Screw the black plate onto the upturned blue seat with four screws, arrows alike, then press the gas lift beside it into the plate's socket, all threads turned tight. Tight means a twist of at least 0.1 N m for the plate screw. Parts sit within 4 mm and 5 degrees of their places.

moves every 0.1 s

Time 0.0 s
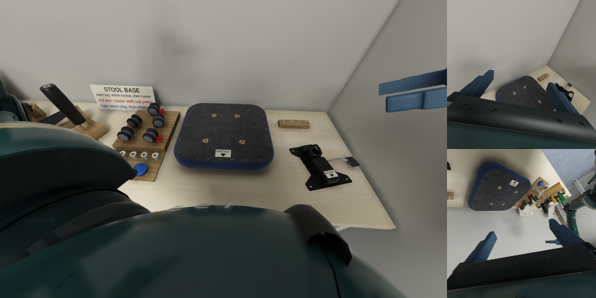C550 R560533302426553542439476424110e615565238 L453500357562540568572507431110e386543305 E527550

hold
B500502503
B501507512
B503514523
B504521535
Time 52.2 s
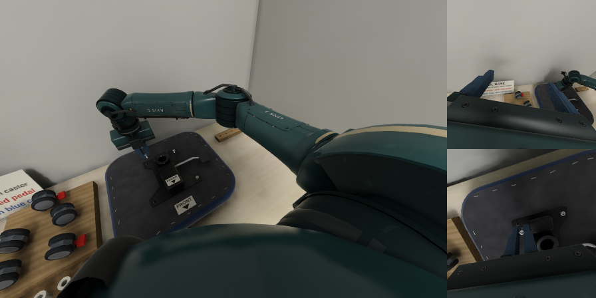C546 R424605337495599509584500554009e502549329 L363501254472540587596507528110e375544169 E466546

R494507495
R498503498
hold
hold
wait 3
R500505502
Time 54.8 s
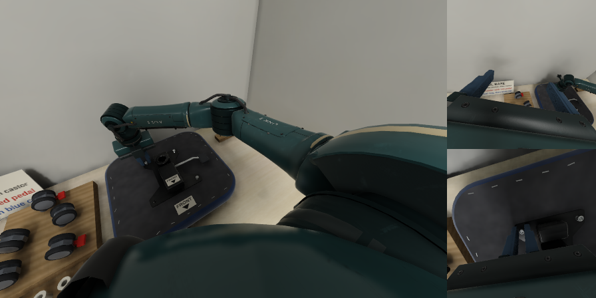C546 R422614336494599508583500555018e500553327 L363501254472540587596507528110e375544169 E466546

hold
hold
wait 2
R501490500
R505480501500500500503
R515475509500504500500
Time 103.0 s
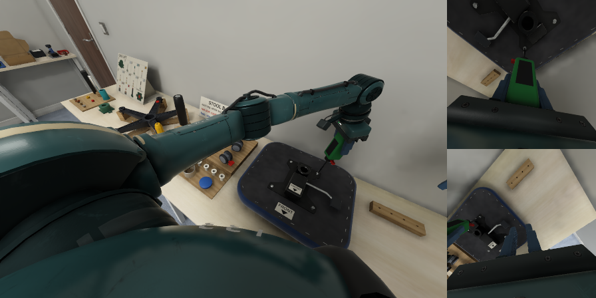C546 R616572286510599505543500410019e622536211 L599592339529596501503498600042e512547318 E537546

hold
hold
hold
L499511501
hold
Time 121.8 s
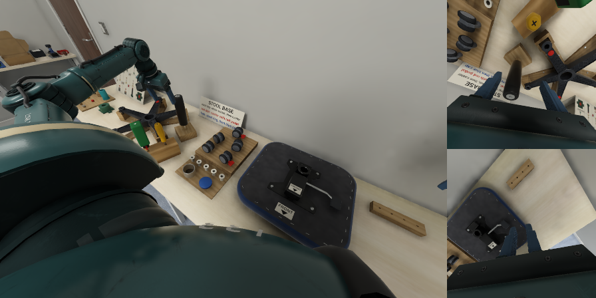C546 R616573285510599505543500410019e622536210 L433583407508596527404500528080e401543322 E537546

L520497527503485500500e529512523
L513500517502490500500
L505499509
hold
L500499500500500500500
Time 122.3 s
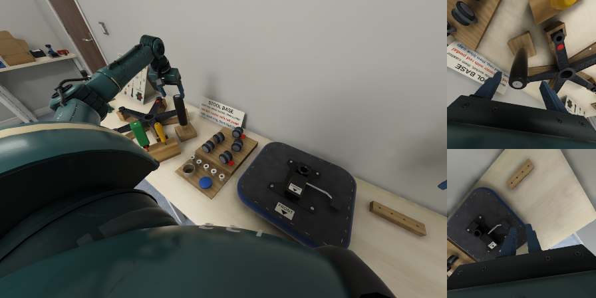C546 R616572285510599505543500410019e622536210 L439582415504595531401500512080e411546330 E537546

hold
L500500500
hold
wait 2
L501511505
L503522511
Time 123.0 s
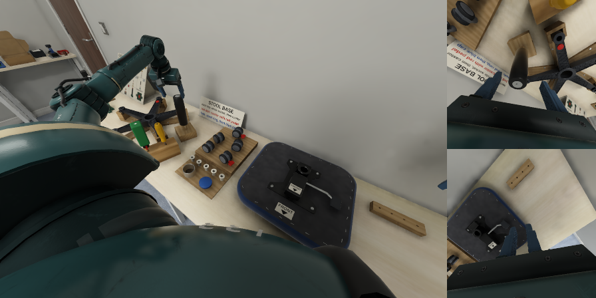C546 R616572286510599505543500410019e622536211 L439583416504595531401500512080e411547330 E537546

L505530515
L504531516500500500492
L503530513
L502527510501500500493
L501522508
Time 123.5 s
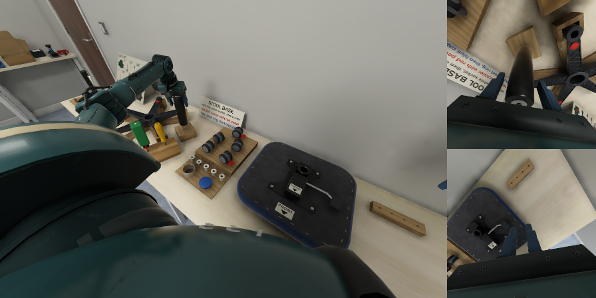C546 R616572285510599505543500410019e622536210 L441598423504595530401500512068e419552334 E537546

L501517506
L501509503
hold
hold
L500499500500500500468
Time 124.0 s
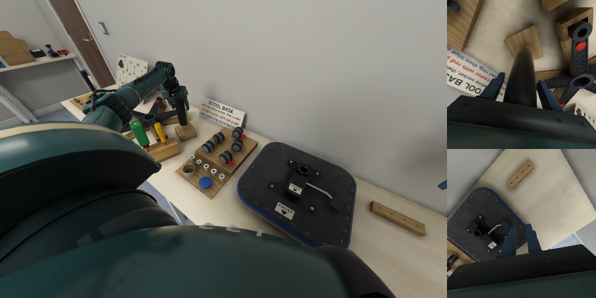C546 R616572286510599505543500410019e622536210 L441603424504595531401500512068e421554334 E537546

hold
hold
hold
hold
hold
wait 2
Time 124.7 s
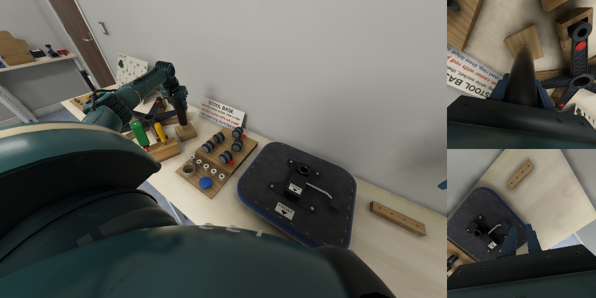C546 R616572285510599505543500410019e622536210 L441603424504595531401500512048e421554334 E537546

L500488500
L500476500
L501466500
L503463498
L512467492500502500500
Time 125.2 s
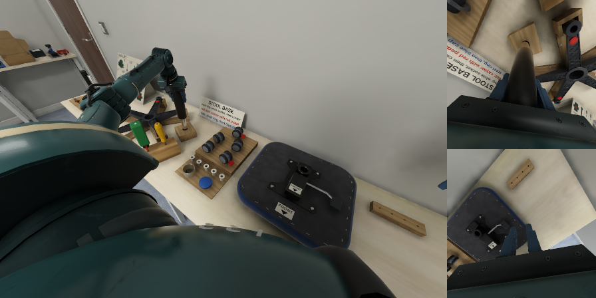C546 R616572285510599505543500410019e622536210 L442590424504595531401500512048e421550335 E537546

L523473485500504500500
L536479478499507500500
L543481473499510500500
L547482471499511500500e500499500
L547482471499510500500e503496502
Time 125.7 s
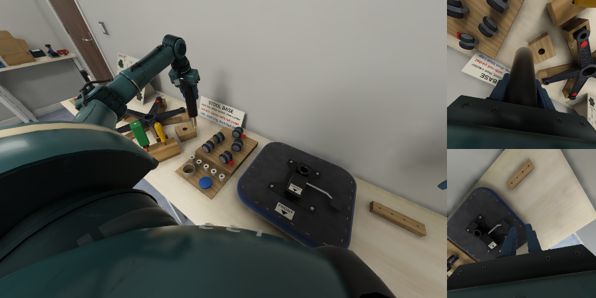C546 R616573285510599505543500410019e622536210 L462581411507596528404499527048e419549334 E537546

L548483471499510500500
L548485470499511500500
L548487470499511500500
L548489470499510500500
L549492470499510500500
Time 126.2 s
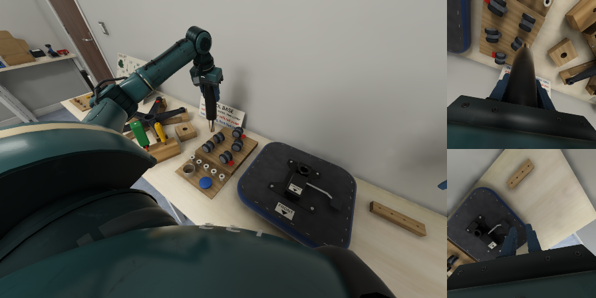C546 R616573285510599505543500410019e622536210 L487575396512596525411499545048e426549337 E537546

L549495470500511499500
L548496470500511499500
L548497469499510500500
L548497470499510500500
L549498470500511500500e529502505
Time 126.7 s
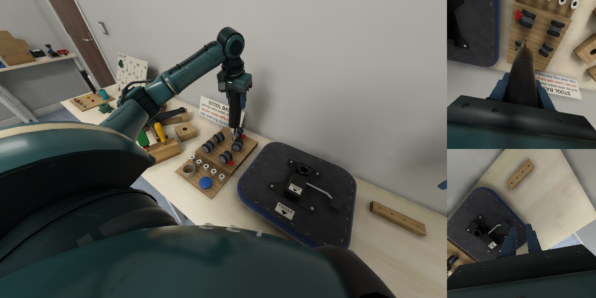C546 R616573285510599505543500410019e622536210 L513574380517596521421500561048e439552340 E537546

L548498470500511499500e530501504
L548497470500511499500e533501503
L548497470500510499500e536500502
L548497470500510500500e537499500
L548497470501510500500e538499498
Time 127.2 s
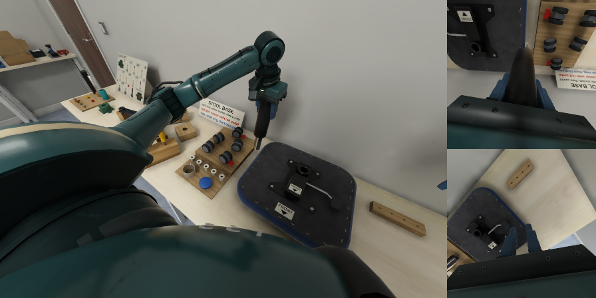C546 R616573285510599505543500410019e622536210 L539575364521596518434500575048e458553342 E537546

L547497470501511499500e540499496
L548497469500511499500e539498494
L548497470500510499500e539495492
L548497470501510499500e540496489
L547497470501510499500e539494487
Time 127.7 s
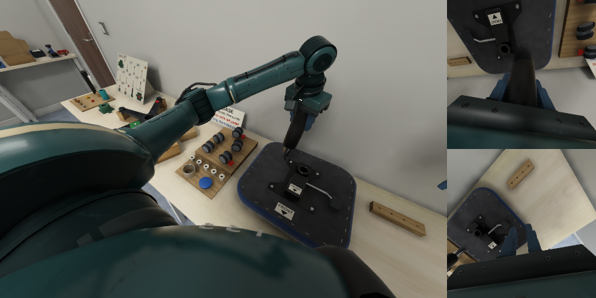C546 R616573285510599505543500410019e622536210 L564575349525596515450500586048e479552338 E537546

L544497472501510499500e537493486
L540496475501509498500e532493486
L529497481500506499500e524495488
L519497487500504499500e516494492
L508498494
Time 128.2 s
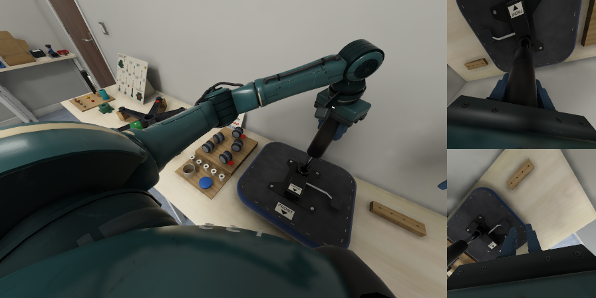C546 R616573285510599505543500410019e622536210 L581574338528595513461500592048e494549331 E537546

hold
hold
hold
hold
L499503500
L498509501501500500500
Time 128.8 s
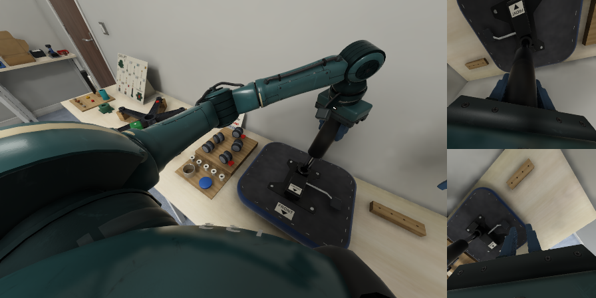C546 R616573285510599505543500410019e622536210 L581575338529595513461500592048e494549331 E537546

L498511501
L499509500
L500507499
L500505499
L499502500
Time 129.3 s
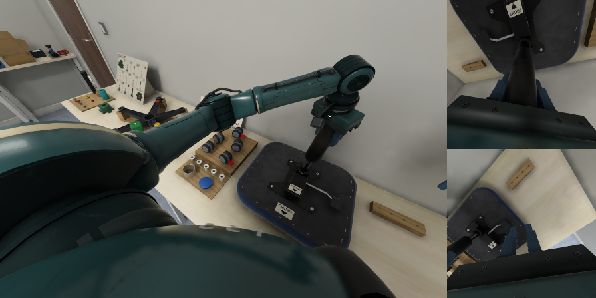C546 R616573285510599505543500410019e622536210 L581581339529595513461499592048e493552331 E537546

hold
hold
hold
hold
L499506499
L499515499
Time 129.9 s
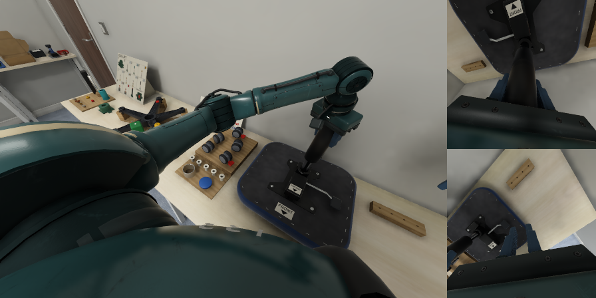C546 R616573285510599505543500410019e622536210 L580582339529595513461499592048e493553331 E537546

L499517499
L500512500
L500509500
L499510500500500500500
L499515500
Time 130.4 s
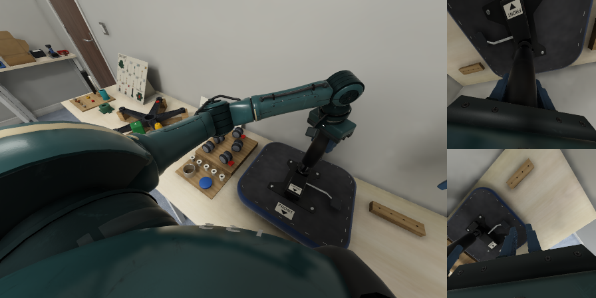C546 R616573286510599505543500410019e622536211 L581588339529595514461499592048e492556331 E537546

L499518500
hold
L498517500
hold
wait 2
L499508500500500501500
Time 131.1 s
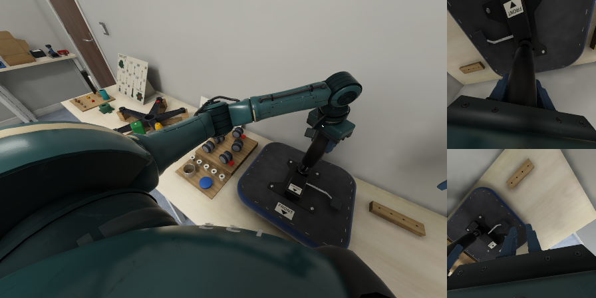C546 R616573286510599505543500410019e622537211 L581588339531594513461500592048e492557331 E537546

L500500499
L500496499500500500500
L500494499
hold
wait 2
L500496499500500500510
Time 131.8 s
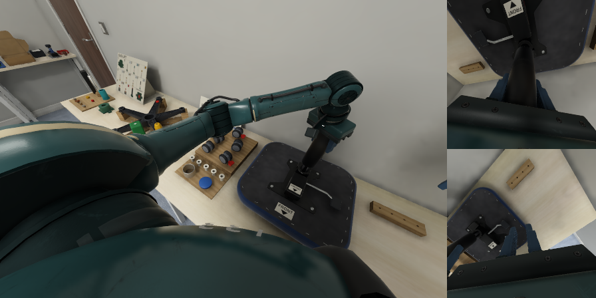C546 R616573285510599505543500410019e622536210 L581588339530594513461500592048e491557331 E537546

hold
hold
hold
L497497500500500500509
L494485498
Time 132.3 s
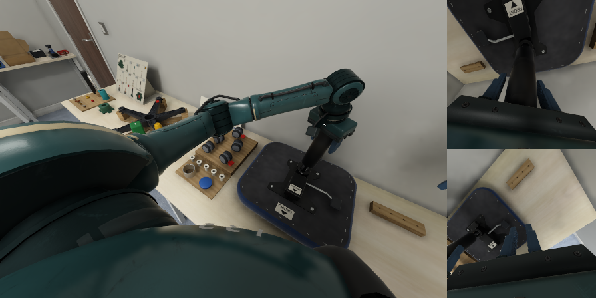C546 R616573285510599505543500410019e622536210 L581586339531594513461500592066e492556331 E537546

L490474496500500500512
L487469494
L481468492500500501504
L474469489e485487510
L471471488
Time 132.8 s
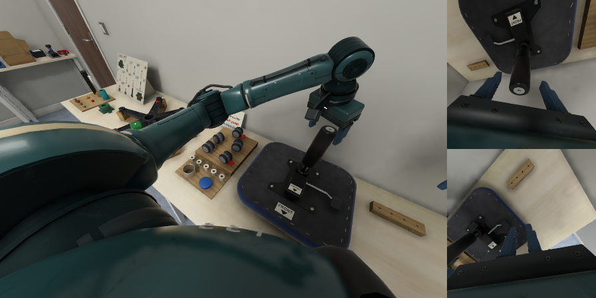C546 R616573285510599505543500410019e622536210 L572571335531594514461499592080e487550335 E537546

L470475487e479486511
L474481488e480483510
L481487492e483482508
L489493495e489487505
L495497498e493491503
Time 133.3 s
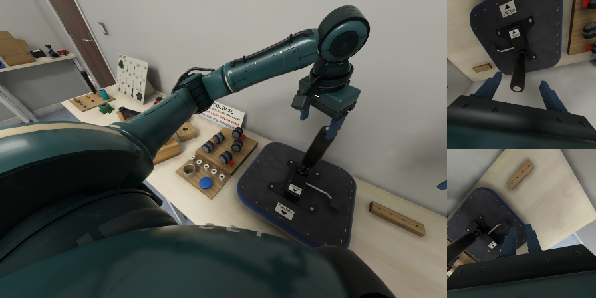C546 R616573285510599505543500410019e622536210 L561561330531594514461499592080e478543339 E537546

Le498496501
hold
hold
hold
hold
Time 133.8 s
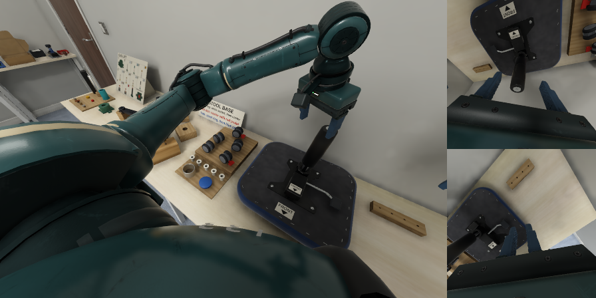C546 R616572285510599505543500410019e622536210 L560561330530594513461500592080e478541340 E537546

hold
hold
hold
hold
hold
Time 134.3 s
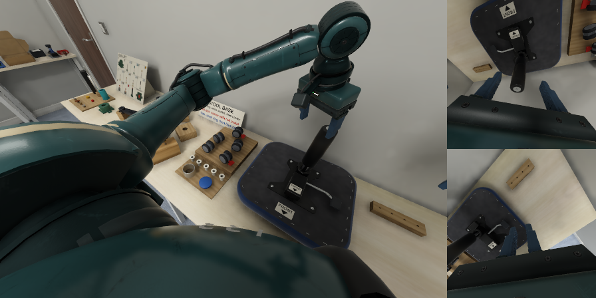C546 R616572286510599505543500410019e622536211 L560561330530594513461500592080e478541340 E537546

done
